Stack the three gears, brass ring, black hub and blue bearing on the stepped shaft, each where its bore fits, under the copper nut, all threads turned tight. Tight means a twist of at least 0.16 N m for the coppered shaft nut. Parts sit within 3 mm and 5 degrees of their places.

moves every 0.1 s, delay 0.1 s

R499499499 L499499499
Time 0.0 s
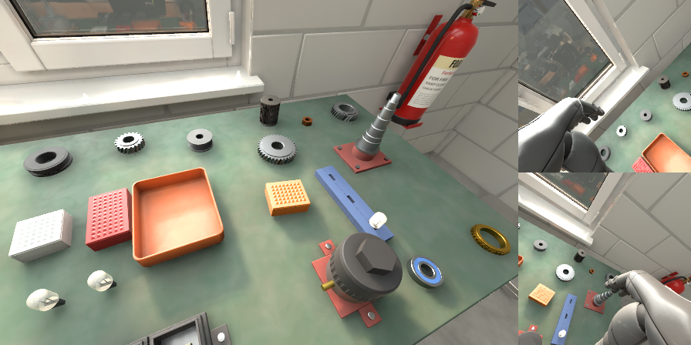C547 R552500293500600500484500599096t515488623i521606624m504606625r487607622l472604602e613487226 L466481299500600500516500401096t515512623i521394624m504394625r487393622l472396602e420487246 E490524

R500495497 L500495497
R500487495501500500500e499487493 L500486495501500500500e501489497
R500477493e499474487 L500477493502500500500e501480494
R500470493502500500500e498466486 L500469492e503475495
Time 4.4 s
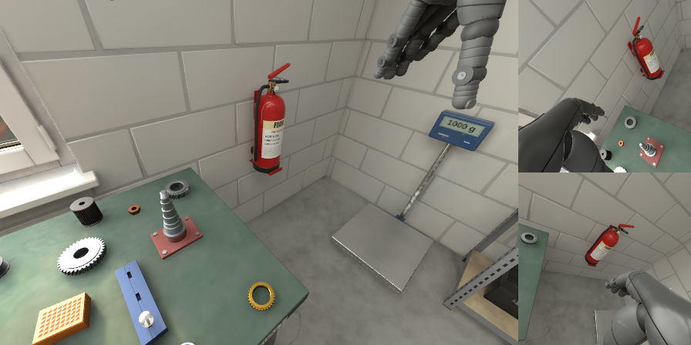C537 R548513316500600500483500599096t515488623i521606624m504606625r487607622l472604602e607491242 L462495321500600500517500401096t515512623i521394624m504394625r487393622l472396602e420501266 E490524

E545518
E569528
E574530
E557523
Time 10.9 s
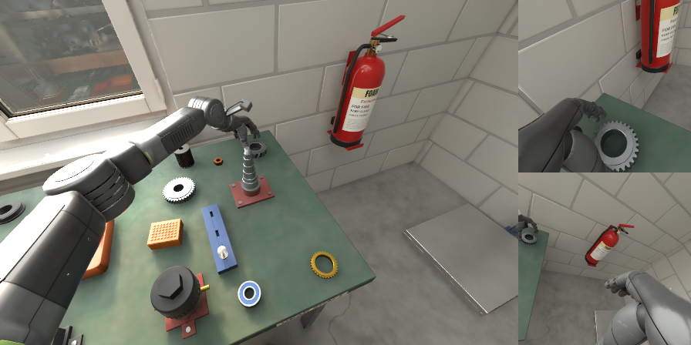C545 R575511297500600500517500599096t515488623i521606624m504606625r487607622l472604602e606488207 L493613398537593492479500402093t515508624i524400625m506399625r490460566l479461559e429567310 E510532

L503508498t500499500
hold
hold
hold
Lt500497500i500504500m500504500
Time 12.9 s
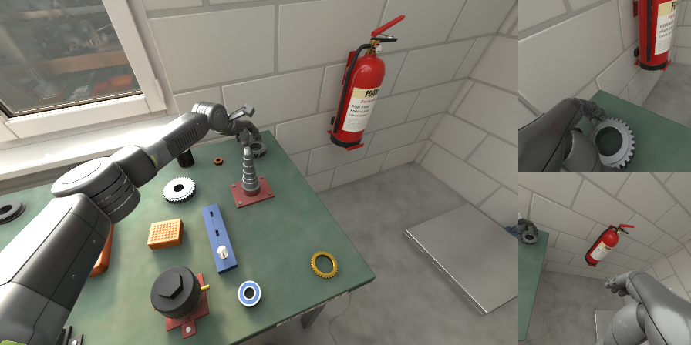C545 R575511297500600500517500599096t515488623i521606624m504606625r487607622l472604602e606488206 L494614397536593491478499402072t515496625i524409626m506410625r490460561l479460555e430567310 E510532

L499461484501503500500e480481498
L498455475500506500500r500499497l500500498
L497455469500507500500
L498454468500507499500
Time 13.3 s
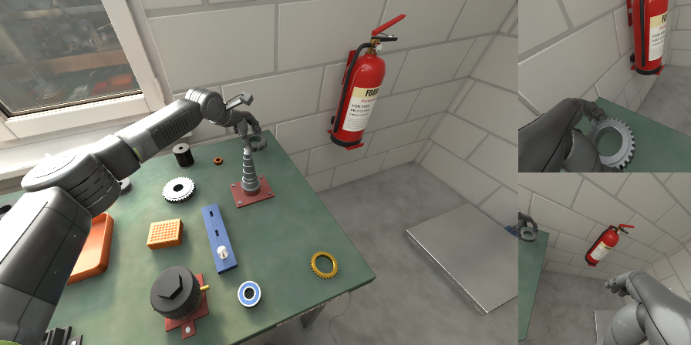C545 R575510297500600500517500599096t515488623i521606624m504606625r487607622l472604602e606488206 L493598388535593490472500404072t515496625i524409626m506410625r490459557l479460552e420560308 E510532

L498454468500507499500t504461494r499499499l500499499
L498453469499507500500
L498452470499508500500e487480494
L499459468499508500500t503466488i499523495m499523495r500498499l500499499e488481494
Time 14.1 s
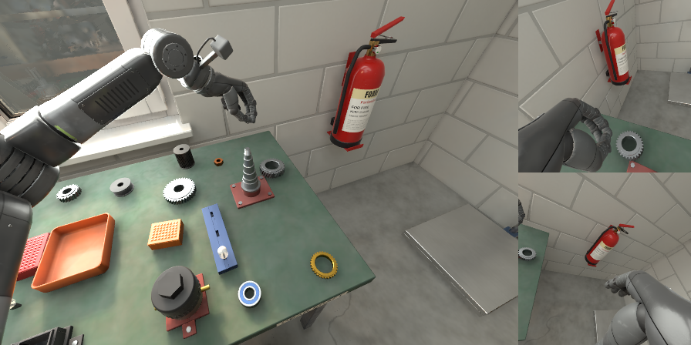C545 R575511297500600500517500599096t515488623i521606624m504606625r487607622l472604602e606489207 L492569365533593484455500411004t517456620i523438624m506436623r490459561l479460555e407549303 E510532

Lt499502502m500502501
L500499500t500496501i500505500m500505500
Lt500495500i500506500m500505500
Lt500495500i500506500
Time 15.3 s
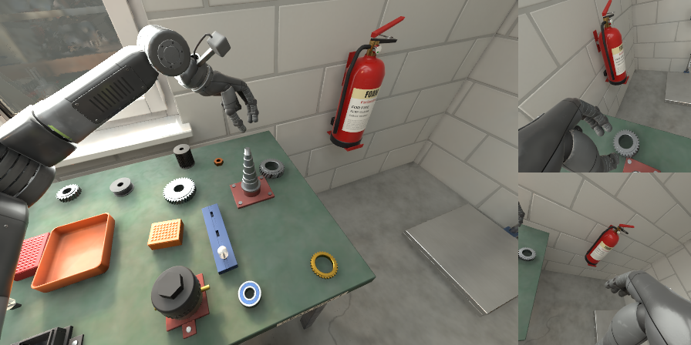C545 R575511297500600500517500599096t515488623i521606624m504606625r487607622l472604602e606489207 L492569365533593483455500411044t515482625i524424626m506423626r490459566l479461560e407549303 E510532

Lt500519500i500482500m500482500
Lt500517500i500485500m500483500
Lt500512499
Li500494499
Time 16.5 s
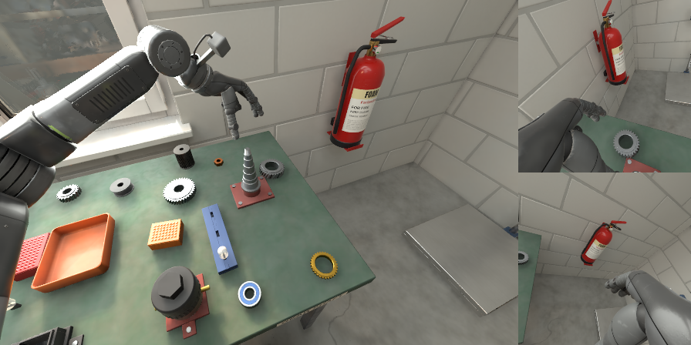C545 R584510294492600504526498597096t515488623i521606624m504606625r487607622l472604602e610493201 L492569365533593483455500411096t515509624i524397625m506398626r490459566l479461560e407549303 E510532

R536500485503509510500e515519480 L500498499
R538503483503509511500e517523479
R539506482504508512500e518527479
R539510482504508514500e519532480
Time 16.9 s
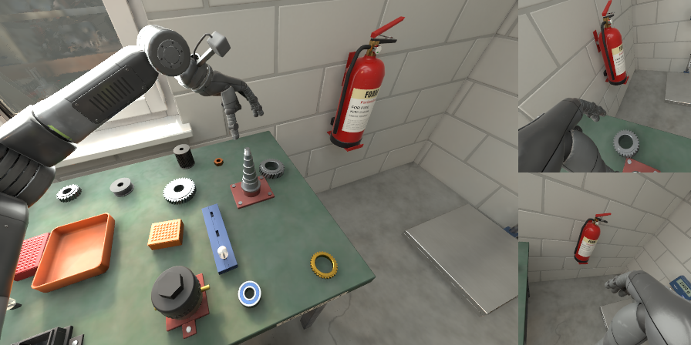C544 R599511288477597511538498593096t515488623i521606624m504606625r487607622l472604602e617503192 L492569365533593483455500411096t515509624i524397625m506398626r490459566l479461560e407549303 E510532

R538515484503508515500e519535483
R536521486502506516500e520539487
R530525490502504517500e520542491
R524529494502503518500e520544497 L499499499
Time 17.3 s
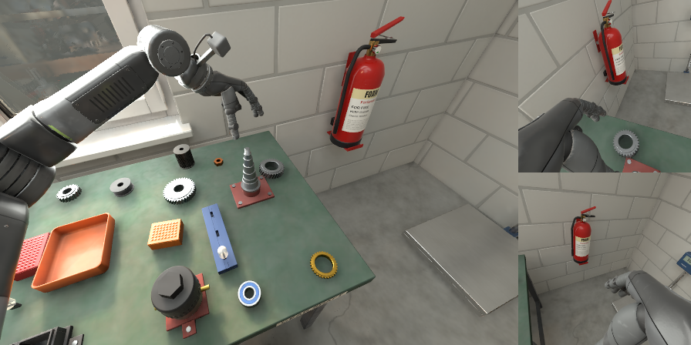C545 R613519283457588517545505589096t515488623i521606624m504606625r487607622l472604602e625519186 L492569365533593483455500411096t515509624i524397625m506398626r490459566l479461560e407549303 E510532

R517532500501501518500e519546503
R509534506500498518500
R499534513499495517500e516543518
R490533519498493516500e515542526
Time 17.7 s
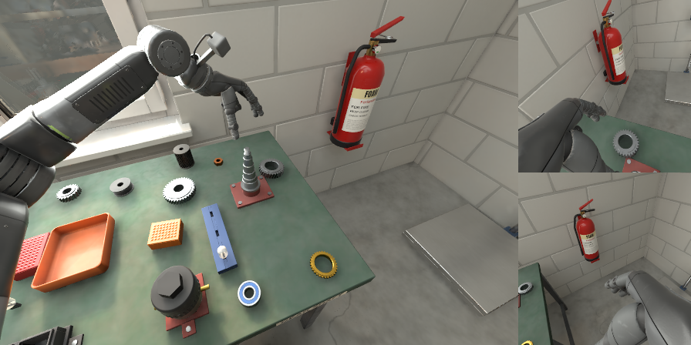C545 R616534286432572516539517590096t515488623i521606624m504606625r487607622l472604602e633538190 L492569365533593483455500411096t515509624i524397625m506398626r490459566l479461560e407549303 E510532

R480531524498491515500e514539533
R470527527497488513500
R461523530497486510500e508528546
R454519534496485507500e504522553
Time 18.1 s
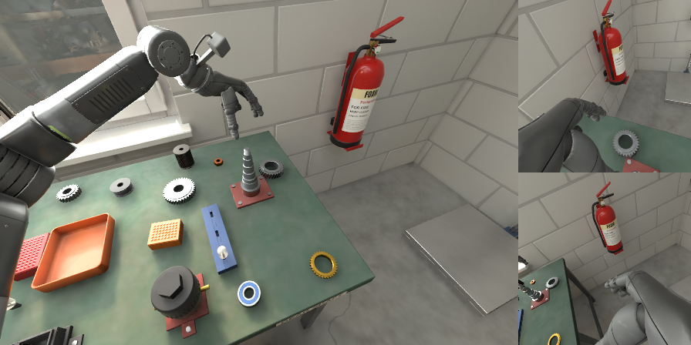C544 R606544296420560502522525594096t515488623i521606624m504606625r487607622l472604602e637552205 L492569365533593483455500411096t515509624i524397625m506398626r490459566l479461560e407549303 E510532

R448514538497485504500e500512557
R444510542498485501500e495504563
R443507546500486498500e490499564
R446505547502488496500e485493562
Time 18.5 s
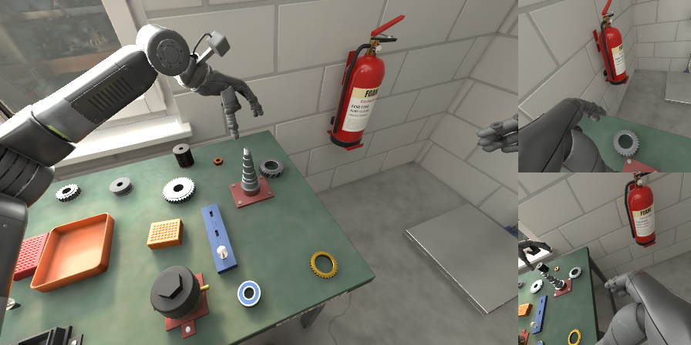C545 R584549312420558483501529596096t515488623i521606624m504606625r487607622l472604602e635554230 L492569364533593483455500411096t515509624i524397625m506398626r490459566l479461560e407549303 E510532

R448506548504490495500e481490558
R452506547505492493500e477488554
R452506545506493492500e474486551
R454505542507494491500e472484546
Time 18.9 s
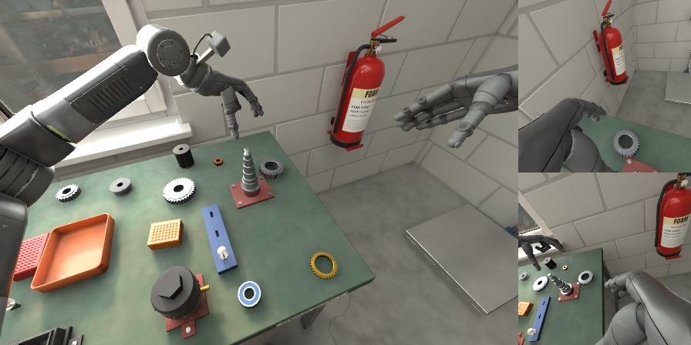C545 R562552333430567476489523597096t515488623i521606624m504606625r487607622l472604602e626549253 L492569364533593483455500411096t515509624i524397625m506398626r490459566l479461560e407549303 E510532

R456506539507495490500e470484542
R458505535507495489500e468483538
R460504530507495489500e468483533
R462503527508496489500e469483528
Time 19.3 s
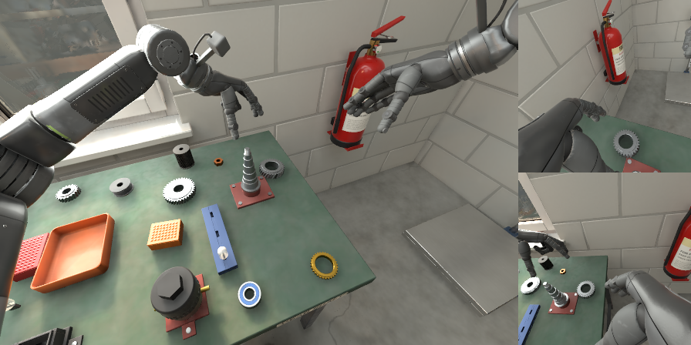C545 R545555348444580478484516597096t515488623i521606624m504606625r487607622l472604602e614542268 L492569364533593483455500411096t515509624i524397625m506398626r490459566l479461560e407549303 E510532

R466503523508497490500e471485524
R470502520507497490500e472486520
R474501516507497491500e475487516
R477500513506497492500e477488513
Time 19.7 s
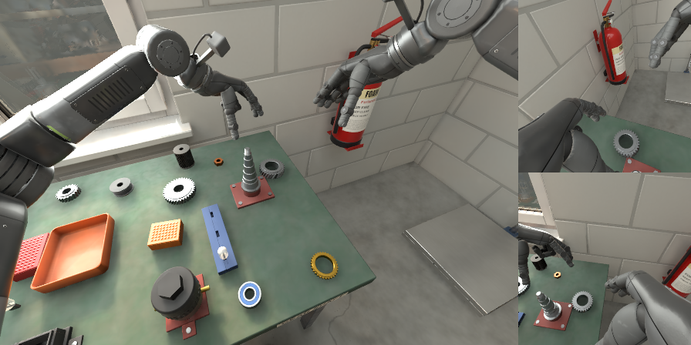C545 R534557355455588482481510598096t515488623i521606624m504606625r487607622l472604602e603536276 L492569364533593483455500411096t515509624i524397625m506398626r490459566l479461560e407549302 E510532

R482500510505498493500e480490511
R485499508505498494500e483492509
R489499506504498495500
R493499503
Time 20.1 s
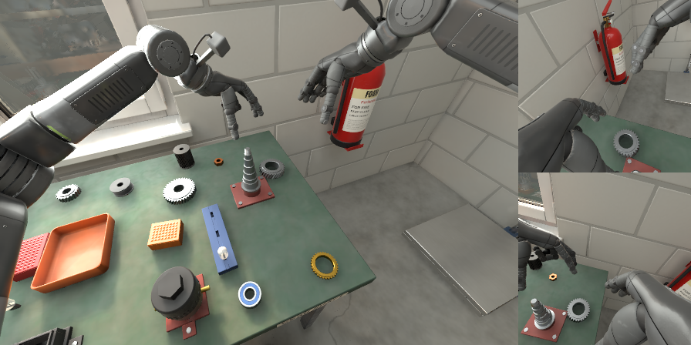C545 R528557359464592487479506598096t515488623i521606624m504606625r487607622l472604602e596532280 L492569364533593483455500411096t515509624i524397625m506398626r490459566l479461560e407549302 E510532

R497499501501500499500
hold
hold
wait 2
R501498498
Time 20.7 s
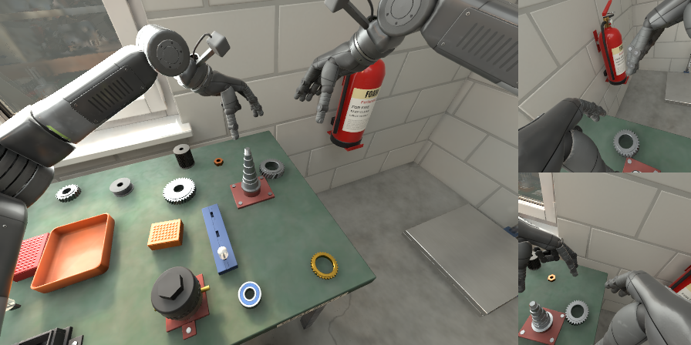C545 R527557360465593487479505598096t515488623i521606624m504606625r487607622l472604602e595532280 L492569364533593483455500411096t515509624i524397625m506398626r490459566l479461560e407549302 E510532

R501498497
hold
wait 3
Ri501500500r500495501
Rm501500500r500472499l501485506
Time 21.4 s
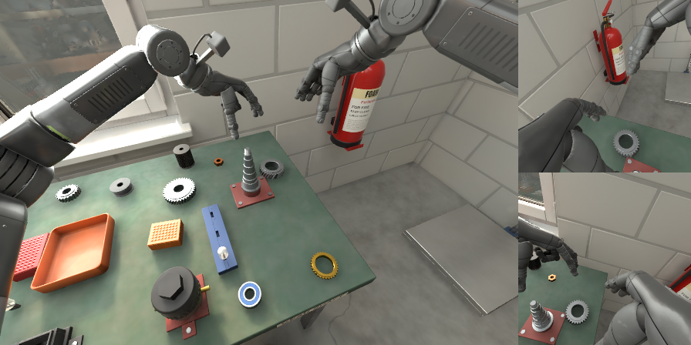C545 R528557360465593487479505598096t515488623i521606624m504606625r487607622l472604602e595532280 L492569364533593483455500411096t515509624i524397625m506398626r490459566l479461560e407549302 E510532

Ri502500500m502500500r501440477l505454502
Rr502441452l507436478
Rr504465447l506452454
Rr502491466
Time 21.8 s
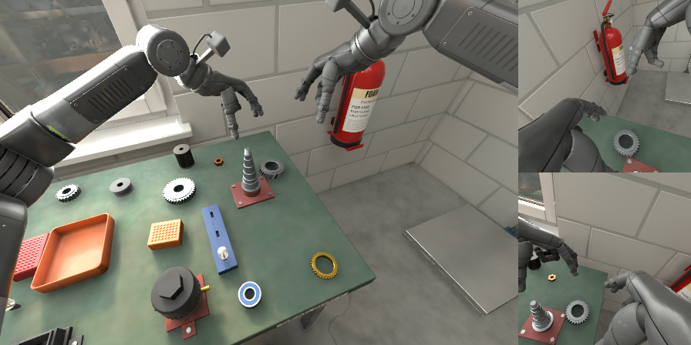C545 R527557360465593487479505598096t515488623i523606624m506606625r490540579l478540584e595532280 L492569364533593483455500411096t515509624i524397625m506398626r490459566l479461560e407549302 E510532

Rl501499479
Rr500500497l500502494
R500502500i501497501l500501496 L497498499
R498510503500499500500t500507502i500494502m500496501r500500499 L489496498
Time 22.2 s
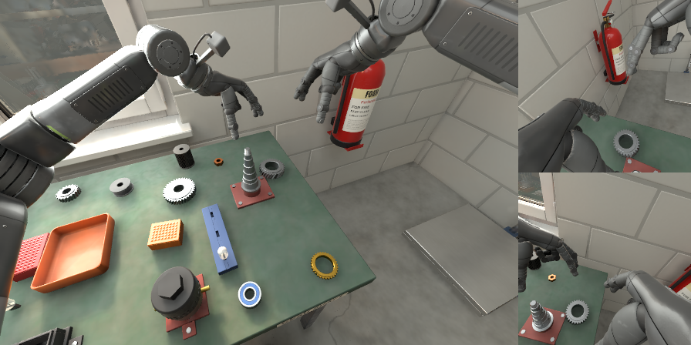C545 R527557360465593487479505598096t515488623i523606624m506606625r490540567l478539562e595532280 L492569364533593483455500411096t515509624i524397625m506398626r490459566l479461560e407549302 E510532

R495522508500498501500t500501500i500498501m500499500 L477494498
R491534514499498502500t500505501i500497501m500498500 L464493497
R489543517499497503500t500499500i500501500m500499500e485526514 L454491497
R487548519499497503500e482527513 L449489497
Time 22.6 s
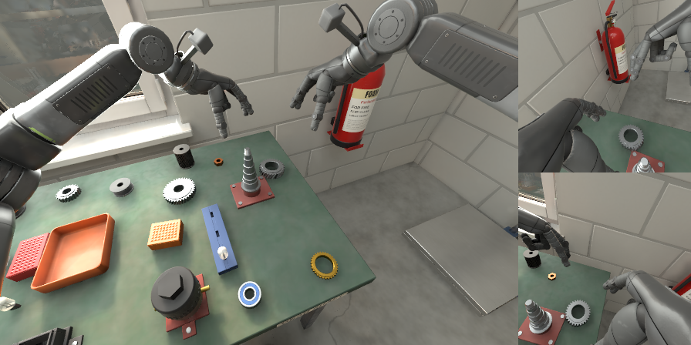C545 R525568364463592485476506597096t515492624i524601626m506604626r490540566l478539560e591540284 L481567364533593483455500411096t515509624i524397625m506398626r490459566l479461560e399550298 E510532

R488549519500497503500 L448489497
R488549518500497503500 L450489496
R487549516499497503500 L456491496
R486547510499498502500 L468493497e488497488
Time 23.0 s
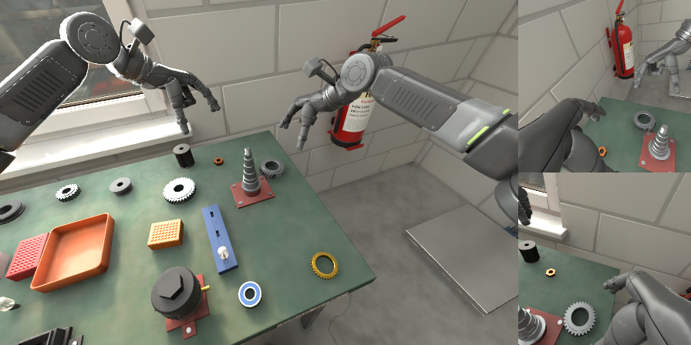C545 R519591373460590482471506595096t515491624i524602625m506603626r490540566l478539560e583552289 L458562363534593483455500411096t515509624i524397625m506398626r490459566l479461560e390550290 E510532

R487542505500499502500 L480495498
R489531500 L491496499
R492519497
R497508497
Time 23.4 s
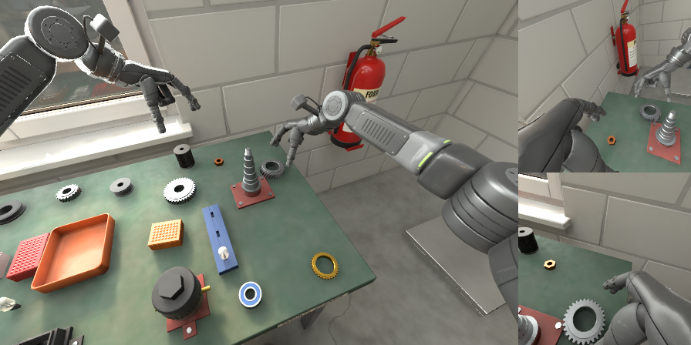C545 R514604374458589481469506595096t515491624i524602625m506603626r490540566l478539560e578560290 L452562363533593483455500411096t515509624i524397625m506398626r490459566l479461560e388549288 E510532

hold
hold
R500498499
hold
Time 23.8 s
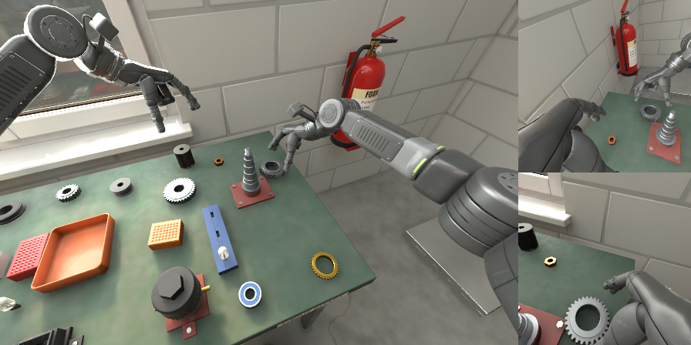C545 R513606374458589481470506595096t515491624i524602625m506603626r490540566l478539560e578561290 L452562363533593483455500411096t515509624i524397625m506398626r490459566l479461560e388549288 E510532

hold
hold
hold
L502498498
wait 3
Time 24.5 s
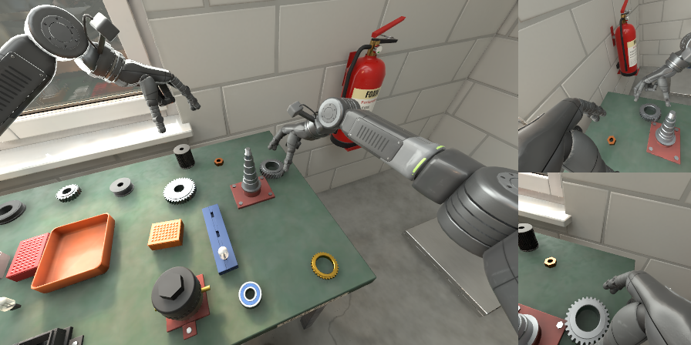C545 R513606374458589481470506595096t515491624i524602625m506603626r490540566l478539560e578561290 L453562362533593483455500411096t515509624i524397625m506398626r490459566l479461560e388549288 E510532

R497504497t500503501i500498500m500497500 L501499499
R494510495t500508502i500498501m500498500l501500499
R491514494t500502501i500499500m500500499l501500500e496505501
R492514494t500505501i500498501m500499500
R493513495t500513502i500493501m500494500r500501498l500500498
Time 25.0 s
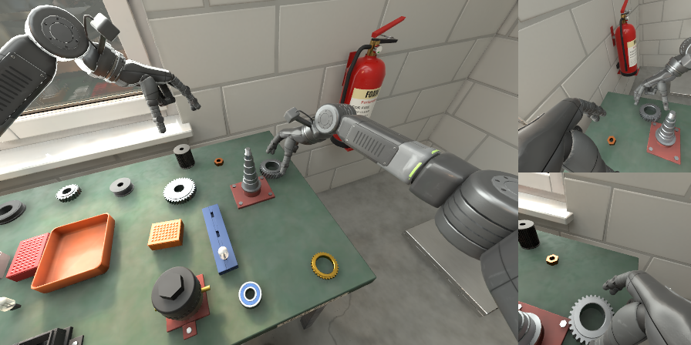C545 R511610373458589481470506595091t515495625i523600626m506602625r490540566l479539559e577562290 L453562362533593483455500411096t515509624i524397625m506398626r490459566l479461560e388549288 E510532

R495510496t500501500i500499500m500498500r500501500l500499500
R497505497t500506501i500497500m500495500r500501498l500500499
R500501498t501490498i500505499m501503500r500500501l500500501
Rt500492498i500503499
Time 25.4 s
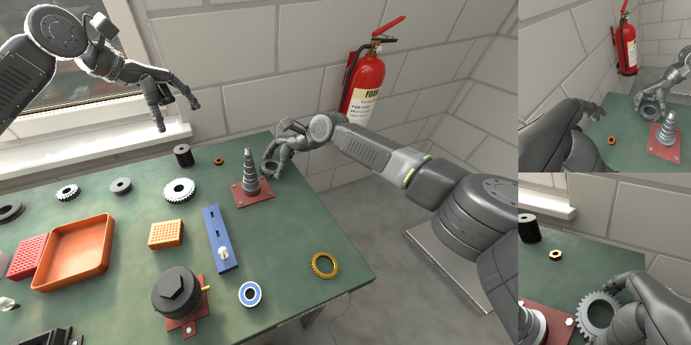C545 R509614372458589481469506595081t515501626i523597626m506597625r490541565l479539559e577564290 L453562362533593483455500411096t515509624i524397625m506398626r490459566l479461560e388549288 E510532

Rt500493498
hold
Rt499504500i500496500m500496500
Rt499505500i500495500
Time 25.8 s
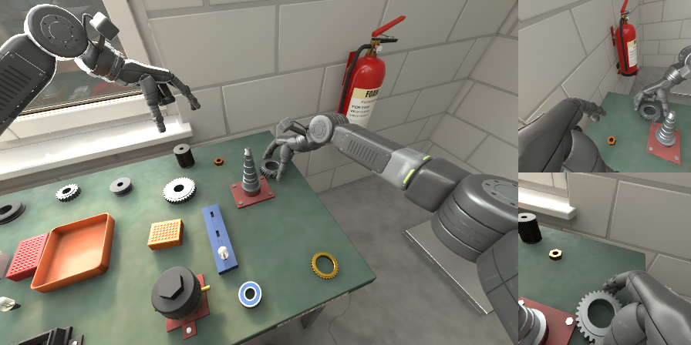C545 R509614372458589481470506595091t515494624i524600625m507600626r490540566l478539559e577564290 L453562362533593483455500411096t515509624i524397625m506398626r490459566l479461560e388549288 E510532

Rt500505500m500496500
Rt500504500i500496500m500496500
Rt500504500i500496500m500496500
Rt500504500i500495500m500495500
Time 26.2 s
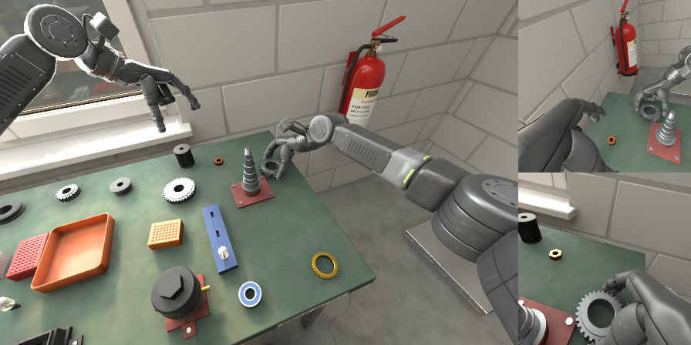C545 R509614372458589481470506595080t515500625i523594625m507595626r490540566l478539559e577564290 L453562362533593483455500411096t515509624i524397625m506398626r490459566l479461560e388549288 E510532

Rt500504500i500501500m500495500
Rt500500499i500499500m499500500
Rt500515500i500493500m500494499r500500499l501500499
Rt501530498i499484500m500486498r500500497l501500497
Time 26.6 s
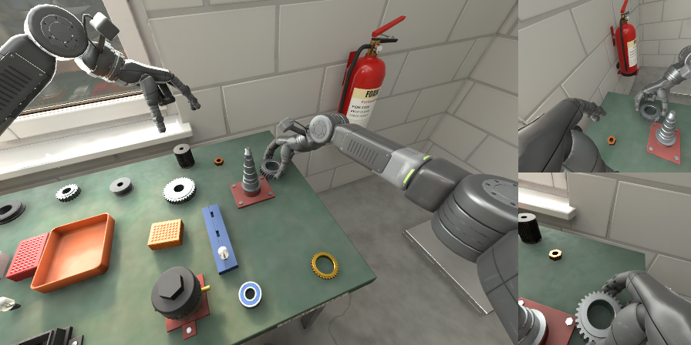C545 R509614372458589481470506595076t515502624i524593625m506593626r490540566l478539559e577564290 L453562362533593483455500411096t515509624i524397625m506398626r490459566l479461560e388549288 E510532

Rt502541495i499480500m500480497
Rr500500497
Rt503541493i498478499m500479497r500500497l501500498
R500497499l501501498
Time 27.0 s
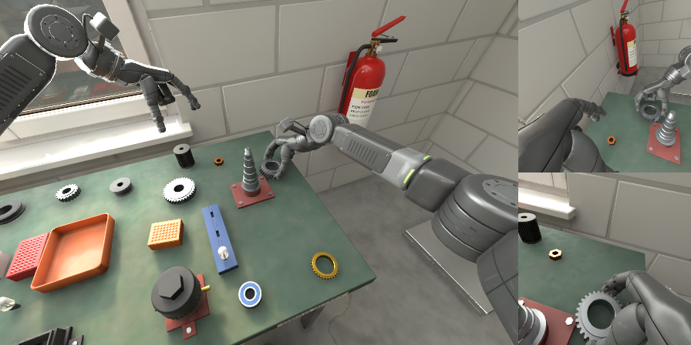C545 R509614372458589481470506595072t514505625i524591625m506592625r490540562l479539557e577564290 L453562362533593483455500411096t515509624i524397625m506398626r490459566l479461560e388549288 E510532

R500489499r500500497l500501498
R499478498r500500497l500500498
R498462496501500500500
R497451492t504541493r500501497l500501498 L501497498501500500500
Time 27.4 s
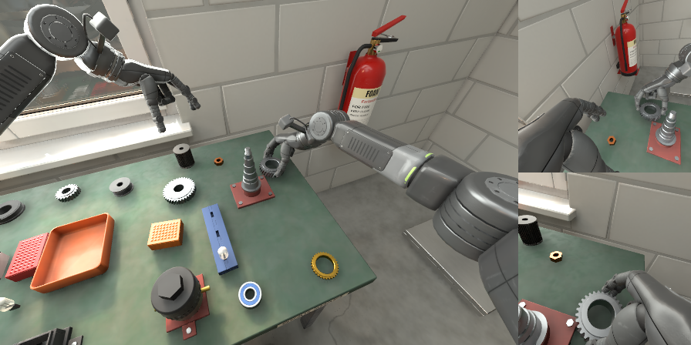C545 R508609371459589481470506595072t514505625i524591625m506592625r490540559l479540554e578560290 L453562362533593483455500411096t515509624i524397625m506398626r490459566l479461560e388549288 E510532

R495444490502499499500e505469500 L501498498
R493443488e503467499
R492444487502500499500r499501499l500501499e501467499
R491445486502500499500e499470498
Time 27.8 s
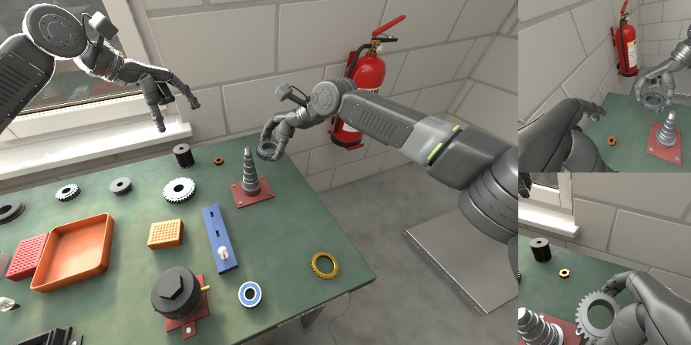C545 R505585367460590483469504595072t514505625i524591625m506592625r490541557l478541552e581547289 L453561362533593483455500411096t515509624i524397625m506398626r490459566l479461560e388549288 E510532

R489447483502500498500e498470497
R485451478502500498500t505541493r500502499e498472496
R480468471502500498500e501478495
R477486467503500498500e503484495
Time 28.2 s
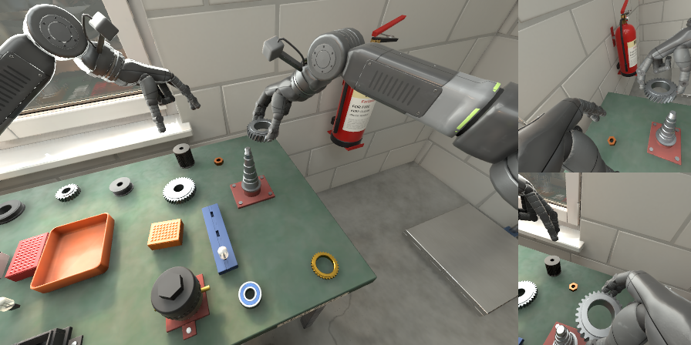C545 R499567359463592486469502595072t515505625i524591625m506592625r490543556l478542551e581535287 L453561362533593483455500411096t515509624i524397625m506398626r490459566l479461560e388549288 E510532

R482503472e503493497
R488508481502500499500e501498499
R495506491e500501500
Re498501501
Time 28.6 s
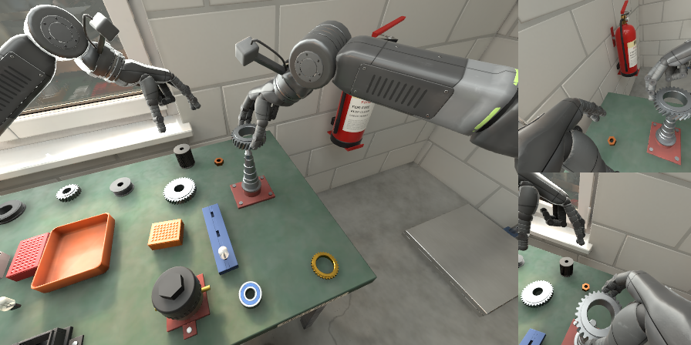C545 R493570351465593489470500595072t515505625i524591625m506591625r490543556l478542551e582534287 L453562363533593483455500411096t515509624i524397625m506398626r490459566l479461560e388549288 E510532

R501498499
hold
hold
R501506499
R501516499
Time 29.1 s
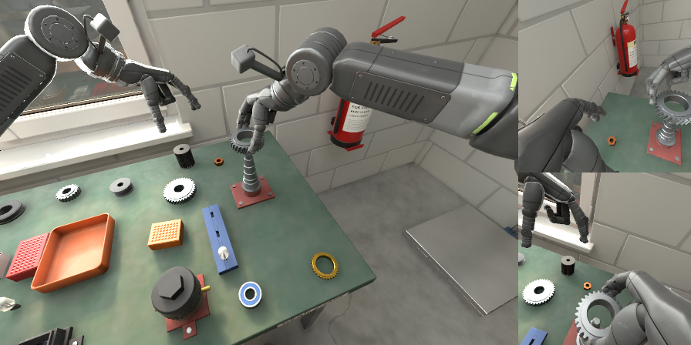C545 R493571351465593489470500595072t515505625i524591625m506591625r490543556l478542551e582534287 L453562363533593483455500411096t515509624i524397625m506398626r490459566l479461560e388549288 E510532

R502527499
R502533499e502516503
R501538498e501518503
R501541498t502541492e500520503
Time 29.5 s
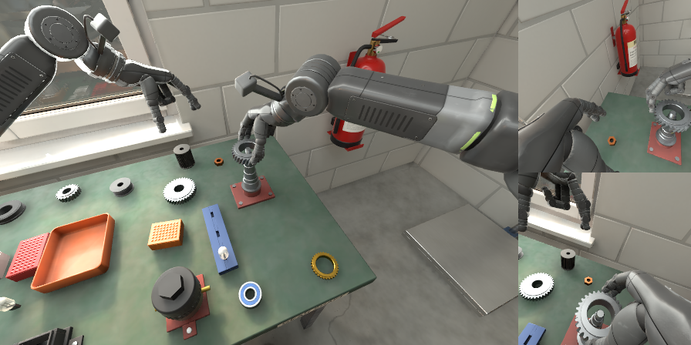C545 R493583351465593488469500595072t515505625i524591625m506591625r490543556l478542551e584540288 L453562362533593483455500411096t515509624i524397625m506398626r490459566l479461560e388549288 E510532

R501536498e499519503
R501529499e499517502
R501519499e498512502
R501512499e498508501
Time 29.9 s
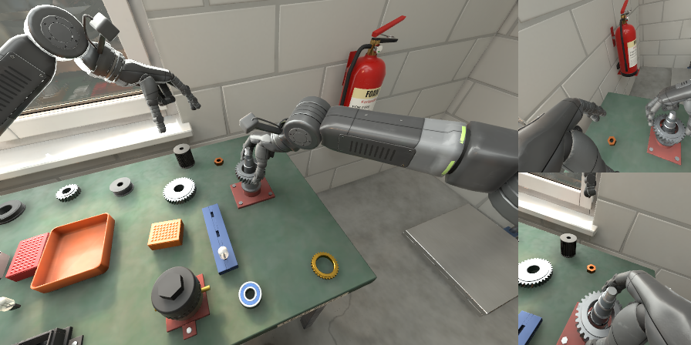C545 R493598351464593488469500595072t514505625i524591625m506592625r490543556l478542551e584547288 L453562362533593483455500411096t515509624i524397625m506398626r490459566l479461560e388549288 E510532

R501511498e498507501
R501513499e497508502
R501514500e497509502
R501509499e498507501
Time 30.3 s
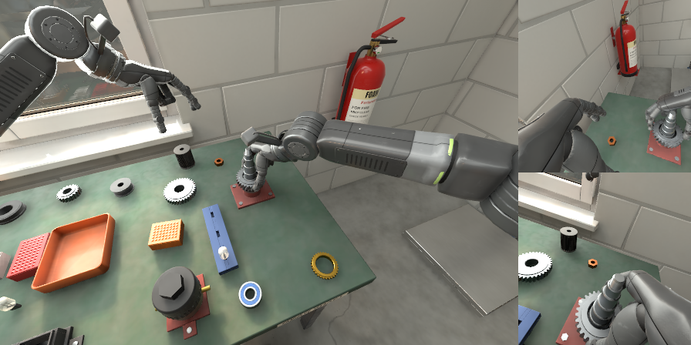C545 R493604351465593488469500595072t514504624i524591625m506591625r490543556l478542551e583550289 L453562363533593483455500411096t515509624i524397625m506398626r490459566l479461560e388549288 E510532

R501503499e498504501
Re498502501
hold
hold
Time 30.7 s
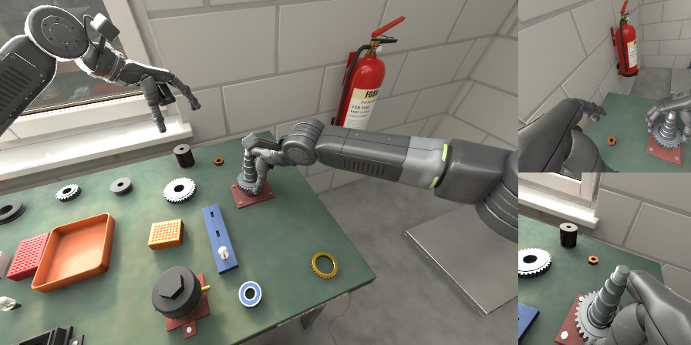C545 R493606351464593488470500595072t516504624i524591625m506591625r490543556l478542551e583551289 L453562363533593483455500411096t515509624i524397625m506398626r490459566l479461560e388549288 E510532

hold
R501502499t500521499i499489500m500490499
Rt499500500i500499500m500499500
Rt499499500i500501500m500501500
Rt499499500i500502500m500502500
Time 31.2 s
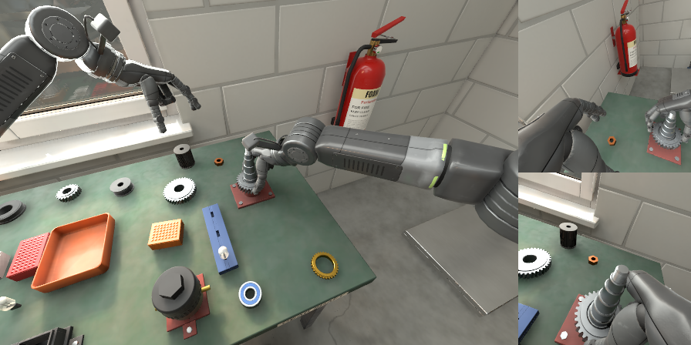C545 R493606352465593488470500595074t517502624i524592625m506591625r490543556l478542551e583551289 L453562363533593483455500411096t515509624i524397625m506398626r490459566l479461560e388549288 E510532

Rt500499500i500502500m500502500
R500499498500499500500t500499500i500503500m500503500
Rt500492500i500508500m500508500r500498504l500499501
Rt499490500i500509500m500511500r500499503l501497503
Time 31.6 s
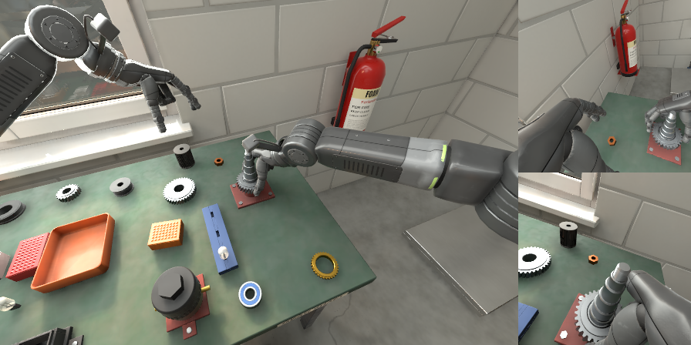C545 R493606351465593488469500595079t516500624i524595625m506594625r490543556l478542551e583551289 L453562363533593483455500411096t515509624i524397625m506398626r490459566l479461560e388549288 E510532

Rm500507500r500498507l501498505
Ri500501500r500500504l500499503
R503493499r500500504l500500502 L495500497500499500500t500497501i500503501
R506484500t500501500r500500502l500500502 L486502495500497500500t500490502i499505501m500504500r500500499l500500499
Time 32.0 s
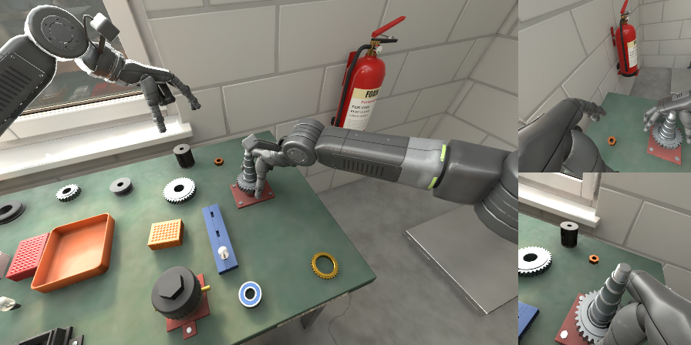C545 R493606351465593488469501595096t515491624i524602625m506603625r490542562l478539556e583551289 L452562362533593483455500411096t515508624i524398625m506398626r490459566l479461560e388549288 E510532

R507471501r500500502 L473505492500493501500t500497500i500503500m500501500r500501500l500499500
R507458501r500500502 L461508489501490501500t500495501i500502500m500502500
R506449499500498500500l501500502e504477496 L452510487501488501500t500483501i500508501m500509500r500500498l500500498
R506443495500496501500r500499501e503474496 L448511487500488501500t500498500i500501500m500502500r500500499l500501500
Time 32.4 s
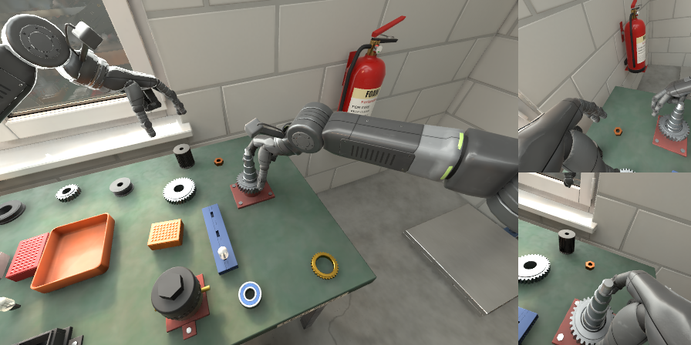C545 R496594352465593488469500595096t515492624i524602625m506603625r490541565l478539558e585544287 L440565360534593488465501407086t515502625i524402626m506400626r490460566l479460560e379551277 E510532

R510444490500494501500r500499501 L447512486500487502500t500491501i500505501m500505500r500499498l500500498
R516448484500493501500l500500501 L447512486500487502500t500512498i500495499m500496500r500500501l500500501
R523457475500492501500 L447512486500487502500
R529467467499491501500 L446512486500487502500t500510498
